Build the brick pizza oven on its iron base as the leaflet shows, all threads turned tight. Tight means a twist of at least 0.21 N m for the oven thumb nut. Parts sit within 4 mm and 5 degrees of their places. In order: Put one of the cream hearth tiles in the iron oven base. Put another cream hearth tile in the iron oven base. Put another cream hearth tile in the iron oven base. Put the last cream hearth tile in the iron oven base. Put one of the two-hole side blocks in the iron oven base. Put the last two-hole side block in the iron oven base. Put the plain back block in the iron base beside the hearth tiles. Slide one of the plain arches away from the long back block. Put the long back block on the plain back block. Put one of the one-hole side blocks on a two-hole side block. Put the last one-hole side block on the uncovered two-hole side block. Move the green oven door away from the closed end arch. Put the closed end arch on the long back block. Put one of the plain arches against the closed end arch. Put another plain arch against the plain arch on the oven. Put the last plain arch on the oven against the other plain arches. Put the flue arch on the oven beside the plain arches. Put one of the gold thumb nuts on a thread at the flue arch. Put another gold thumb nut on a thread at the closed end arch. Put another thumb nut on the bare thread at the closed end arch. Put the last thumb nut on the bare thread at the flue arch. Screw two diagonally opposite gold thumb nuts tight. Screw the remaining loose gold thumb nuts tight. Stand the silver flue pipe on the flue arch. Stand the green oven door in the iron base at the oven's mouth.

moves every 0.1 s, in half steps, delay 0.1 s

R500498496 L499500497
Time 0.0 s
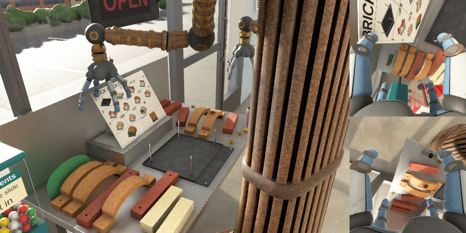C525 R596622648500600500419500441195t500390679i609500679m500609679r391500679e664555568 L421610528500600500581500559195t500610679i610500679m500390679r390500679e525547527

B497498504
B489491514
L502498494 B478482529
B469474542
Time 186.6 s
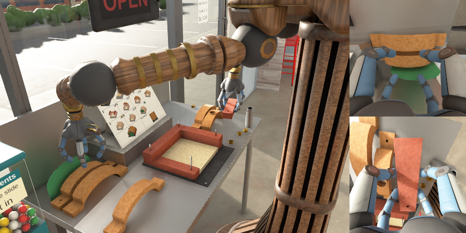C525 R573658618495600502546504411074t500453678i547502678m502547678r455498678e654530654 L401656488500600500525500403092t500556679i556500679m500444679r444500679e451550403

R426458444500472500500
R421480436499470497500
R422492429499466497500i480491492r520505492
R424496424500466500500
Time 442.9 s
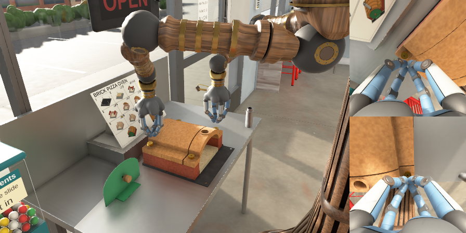C525 R547653560500600500598500519007t500487679i513500679m500514679r487500679e613551634 L466652527500600500545500590006t500512679i513500679m500487679r486500679e479528438

hold
hold
hold
hold
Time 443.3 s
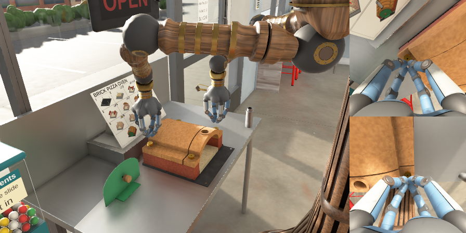C525 R547653560500600500598500519007t500487679i513500679m500514679r487500679e613551634 L465652528501600500539500592006t500512679i513500679m500487679r486500679e479528439

hold
R499500497
R499500497
R501500498
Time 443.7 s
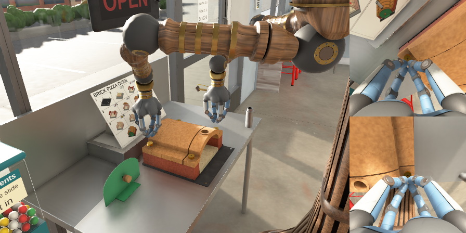C525 R547653560500600500598500519007t500487679i513500679m500514679r487500679e613551634 L465652528500600500539500592006t500512679i513500679m500487679r486500679e479528439

hold
hold
R503510499502490501500
R503522499502478501500 L501502498
R501526498500474500500 L501520498499504502500
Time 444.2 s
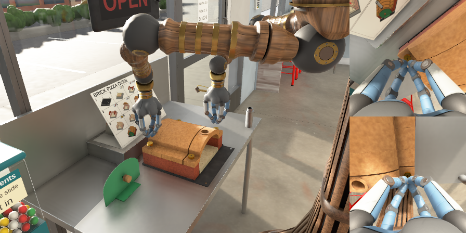C525 R547656560500600500596500527007t500487679i513500679m500514679r487500679e612552634 L465652528500600500539500592006t500512679i513500679m500487679r486500679e479528439

R500526500500472500500 L503536499499506502500
R502524501500476500500 L503538499500506500500
R503520499500482500500 L501530498e501526509
R501520498 L502524496502502501500e501516513
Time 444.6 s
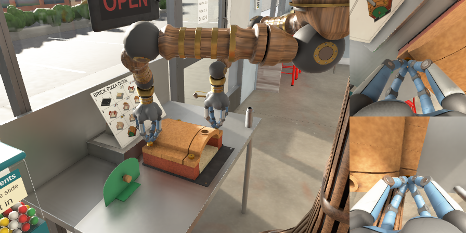C525 R547661560500600500590500543007t500487679i513500679m500514679r487500679e611553633 L465659528500600500543500590006t500512679i513500679m500487679r486500679e479533440

R502520496499504502500 L503520497502508501500e499526506
R503518497500540500500e503520499 L503512499500540500500e498548488
R503518499500576500500m500498500e519554497 L500512500500576500500m500501500r501500500e499548487
R501518498498592499500i499500500m499498500e529570497 L498512499500592500500r501499500e502528496
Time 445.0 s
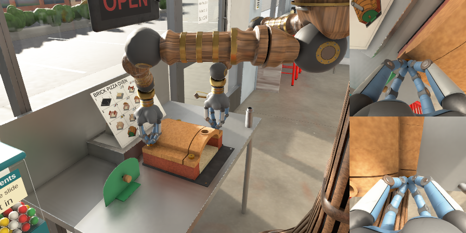C525 R547662560500600501597500526007t500487679i513500679m501513679r488500679e611554633 L465662528500600500561500579005t500512679i513499679m500487679r487501679e479537439

R501518498498596499500t500501500e527570494 L500510500500596500500e500518500
R501518498500598500500 L502512501500596500500i499501500e501516498
R501518498500598500500m499498500 L502512501500596500500e501516498
R501518498498596499500 L502512501500596500500m501501500r502498500e501514503
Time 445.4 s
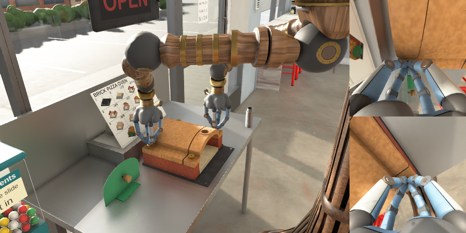C525 R547662560500600500589501455006t500487679i513500679m501513679r488500679e617567632 L465662528499600500598501519005t500513679i512500679m499488679r487501679e479540438

R500520500498596499500 L502512501501594498500e501514498
R500520500500596500500t500502499m498498500 L502512501501594498500m502501500e501514498
R500520500500596500500 L502512501500596500500e501516498
R500520500500596500500 L504512502500596500500e500518504
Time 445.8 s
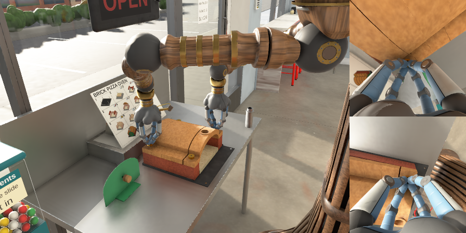C525 R547662560500600500537500407006t500487679i513500679m501513679r487500679e623579630 L464662528499600500586501449005t500513679i513500679m500488679r487501679e479540438

R500520500500596500500 L504512502501596498500r502497499e500516504
R502520501500596500500m498498499 L504512500501596498500e500516500
R502520501500596500500 L504512500500596500500m502500499e500516504
R502520501501596498500 L504512500498594499500r502496499e502512501
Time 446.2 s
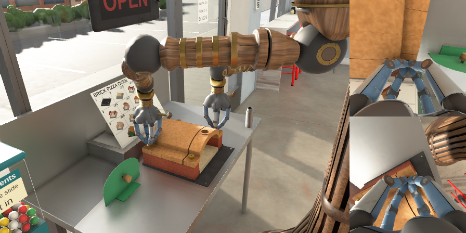C525 R547662560499600500458500409006t500487679i512500679m500513679r487500679e630597623 L464662528499600501521501402005t500513679i512500679m500488679r487501679e479542437

R502520501501596498500t500503499 L504512500498594499500e501514507
R502520501500596500500m498497499 L504512500500596500500m501500500e500516504
R502520501500598500500i499500500 L505510498500596500500m500501500e500516500
R502518501500598500500 L503510497498596499500e501512503
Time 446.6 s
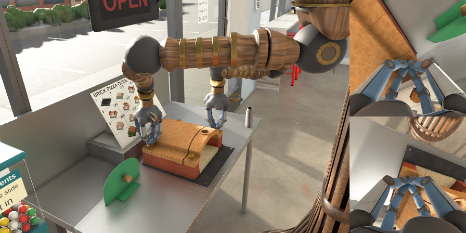C525 R547662560500600500408500460005t500488679i512500679m500513679r487501679e634611613 L464662528499600501451500413006t500513679i512500678m500487679r488500679e479542437

R502520501501596498500 L503510499498596499500e501512507
R502520501501596498500 L503510499500594500500e501510503
R502520501501596498500t500502499 L503510497500594500500e500512504
R502520501500596500500 L503512497500596500500i501500501m500500501e500514504
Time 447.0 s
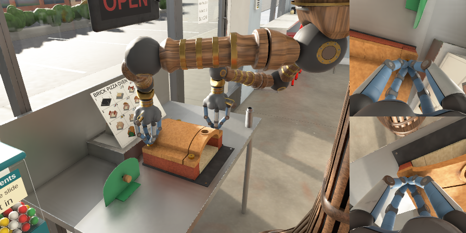C525 R546662560500600499405500531005t500488679i512500679m500513679r487500679e637624600 L464662528500600501406500467006t500513679i512500678m500488679r488500679e479543437

R504520502502596501500e511550439 L503512497500596500500e501512503
R503520499501596498500e506524466 L503512497500596500500e500512504
R503520499501596498500e503506488 L503512499499596502500r501499500e500512504
R503520499501596498500m498496499r501499500e503502497 L503512499499594502500r501500500e500512504
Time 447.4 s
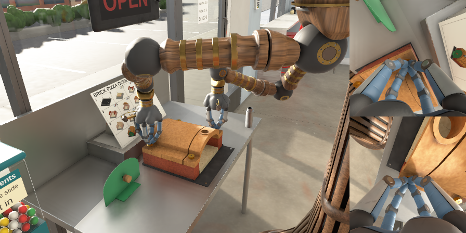C525 R546662560499600500442500581005t500488679i512500679m500513679r487500679e638630593 L465662528500600501405500530005t500513680i511500679m500488679r488500679e479543436

R504520500499596497500e503504497 L503512499500594500500r500500501e501512503
R503520499499596497500e503504497 L501512498500596500500r499500500e501512503
R503520499501588498500e505502498 L501512498499586502500i502499500e501512503
R503520499500552500500t500502499i499499499r501499500e505502498 L501512498499552502500e501510503
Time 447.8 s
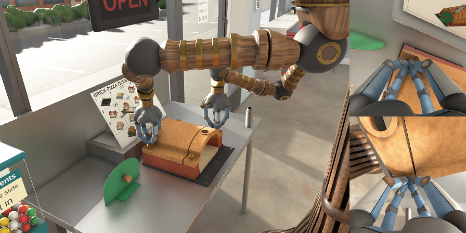C525 R546662560500600501517500599005t500488679i512500679m500512679r487500679e638630592 L465662528500600500453500588005t500513680i512500679m500488679r488500679e479544436

hold
Li500500501m501499500r500499500
R503520499499502497500i499500500 Li499500500m501499501
hold
